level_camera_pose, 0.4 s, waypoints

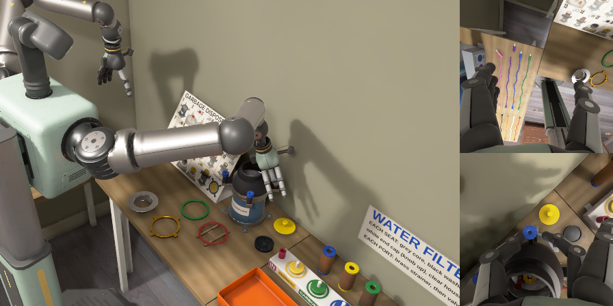R 238 1001 1186, 40 92 2, 1 2 -100, 27, tips 0 -28 146, 23 102 130, 0 17 145, -23 101 130. L -380 852 1516, 0 100 -1, 76 0 -65, 126, tips 0 76 145, 23 -74 147, 0 -74 147, -23 -74 147. Base. Camera 1201, 4 60 80, 100 -7 0
R560750547540592502501502400027t500500500i500500500m500500500r500500500 L405713629500600499576500435126t500500500i500500500m500500500r500500500 B500500500

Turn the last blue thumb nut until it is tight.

R565751547540592502501502400027t500506498i500501499m500506502r500501499 L405713629500600499576500436126 B500500499
